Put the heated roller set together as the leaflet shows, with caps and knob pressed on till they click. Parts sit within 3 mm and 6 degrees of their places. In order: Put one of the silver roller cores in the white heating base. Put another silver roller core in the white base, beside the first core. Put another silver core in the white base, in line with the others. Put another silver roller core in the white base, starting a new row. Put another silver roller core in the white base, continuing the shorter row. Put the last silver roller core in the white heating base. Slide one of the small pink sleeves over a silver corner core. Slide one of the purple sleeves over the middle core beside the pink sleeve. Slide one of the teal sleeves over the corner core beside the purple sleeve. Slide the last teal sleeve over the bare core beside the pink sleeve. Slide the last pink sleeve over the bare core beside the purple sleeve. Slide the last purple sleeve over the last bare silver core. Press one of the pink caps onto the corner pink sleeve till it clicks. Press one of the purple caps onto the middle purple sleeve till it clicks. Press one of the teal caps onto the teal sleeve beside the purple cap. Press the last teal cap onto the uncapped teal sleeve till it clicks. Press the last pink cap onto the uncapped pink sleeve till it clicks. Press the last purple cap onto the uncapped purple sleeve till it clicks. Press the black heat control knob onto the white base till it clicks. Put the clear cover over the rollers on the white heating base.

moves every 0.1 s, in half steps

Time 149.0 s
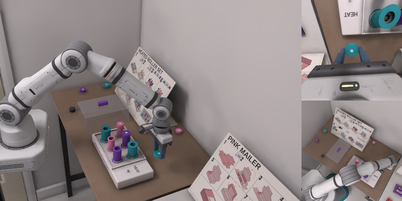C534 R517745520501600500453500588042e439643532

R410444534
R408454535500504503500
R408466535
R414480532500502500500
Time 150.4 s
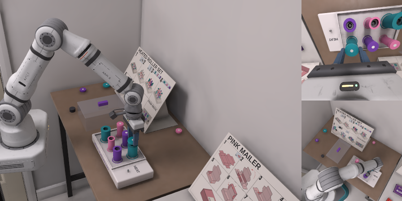C534 R492739529500600500456500590042e417625538

R500514500
R500514500
R501512498
R500514500
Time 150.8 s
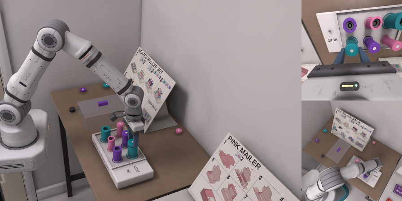C534 R492742529500600500456500590042e419626537

R500516500
R500516500
R500522500
R500522500
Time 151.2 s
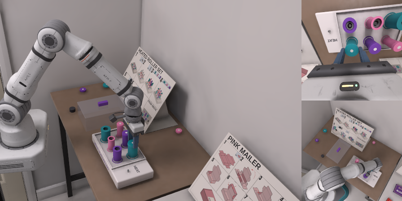C534 R492743529501600500456500590043e419626537

R500522500
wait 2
R500512500
R500502500
R500496500
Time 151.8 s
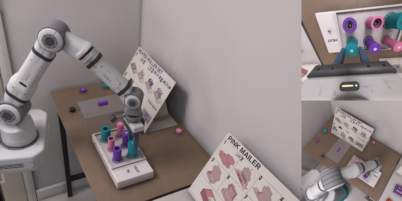C534 R492743529500600500456500590042e419626537

R500490500
R500488500
hold
hold
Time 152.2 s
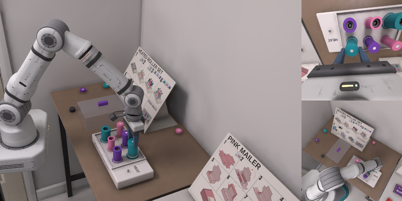C534 R492741529500600500456500590042e418626537

hold
R500504500
R500508500
R500508500
